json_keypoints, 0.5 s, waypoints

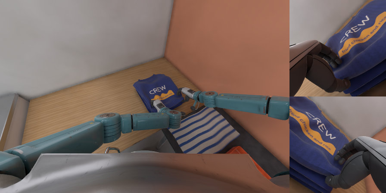R 508 -264 892, 21 11 -97, 87 44 24, 43, tips 15 18 124, 21 76 125, 4 75 125. L 414 -78 891, 21 11 -97, -87 -44 -24, 43, tips 15 -17 124, 21 -76 125, 4 -76 125. Base. Head 0 55. Camera 105 0 1478, 57 0 -82, 0 -100 0
{"right": {"points": [482.6, -276.6, 1008.8, 480.8, -277.6, 884.8, 535.1, -250.0, 899.6], "thumb": [15.0, 18.1, 124.1], "index": [21.0, 76.1, 125.3], "middle": [4.0, 75.3, 125.1]}, "left": {"points": [387.9, -90.5, 1008.0, 386.1, -91.7, 883.9, 441.0, -63.9, 899.0], "thumb": [15.2, -17.4, 124.2], "index": [21.2, -75.8, 125.5], "middle": [4.2, -75.9, 125.3]}, "base": [0.0, 0.0, 0.000], "head": [0.001, 0.959]}

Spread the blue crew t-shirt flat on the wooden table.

{"right": {"points": [480.2, -277.3, 1008.9, 478.7, -278.1, 885.0, 532.4, -250.9, 899.6], "thumb": [15.0, 18.5, 124.2], "index": [20.8, 76.1, 125.4], "middle": [4.0, 75.1, 125.1]}, "left": {"points": [385.8, -91.6, 1008.0, 384.6, -92.5, 884.1, 438.4, -65.3, 898.9], "thumb": [15.2, -18.3, 124.2], "index": [21.2, -75.6, 125.5], "middle": [4.3, -75.9, 125.4]}}
